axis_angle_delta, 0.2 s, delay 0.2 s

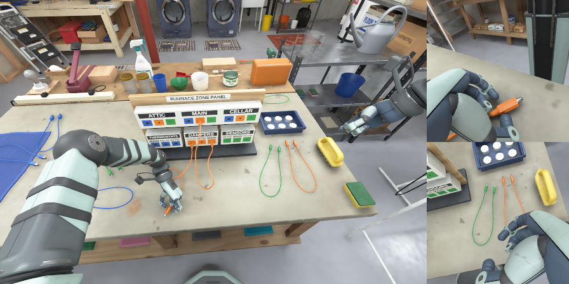R 463 -335 347, -20 79 -58, 58 -38 -72, 20, tips 13 17 91, 14 62 92, 5 37 62, -8 34 55. L 383 166 3, -50 23 -83, 41 91 1, 15, tips 14 -20 90, 14 -59 92, 5 -37 62, -8 -34 56. Base. Head 0 49. Camera 133 -1 678, 66 0 -75, 0 -100 0

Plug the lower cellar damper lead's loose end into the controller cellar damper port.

right position: 0.0 0.0 0.0; rotation: -0.95 0.31 0.04 0.1; gripper: 2.0; thumb: 0.0 0.0 0.0; index: 0.0 0.0 0.0; middle: 0.1 0.0 0.0; ring: 0.0 0.0 0.0
left position: 0.0 -0.1 -0.6; rotation: -0.07 -0.93 0.35 0.1; gripper: 1.5; thumb: 0.0 0.0 0.0; index: 0.0 -0.1 0.0; middle: 0.0 0.0 0.0; ring: 0.0 0.0 -0.1
base: 0.0 0.0 0.0
head: -0.1 0.0
